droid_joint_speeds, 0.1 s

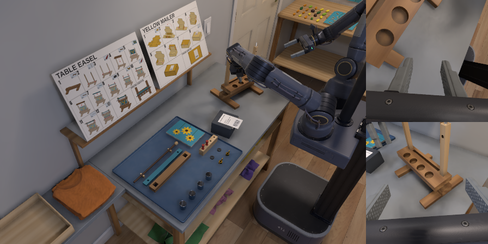R joints 15 3 -26 132 72 54 -142, 393 -249 286, 67 60 -43, 67 -74 0, 110. L joints 16 52 44 83 -29 67 -37, 502 51 202, -17 -40 -90, -91 -28 30, 40. Torso joints 554. Base. Camera -71 1332 1159, 45 -57 -69, -78 -62 0

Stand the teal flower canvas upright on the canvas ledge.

[0.00, 0.00, 0.00, 0.00, 0.00, 0.00, 0.00, 0.00, 0.18, 0.25, 0.00, -0.67, 0.33, 0.30, -0.05, 0.64, 0.000, 0.000, 0.000, 0.00]
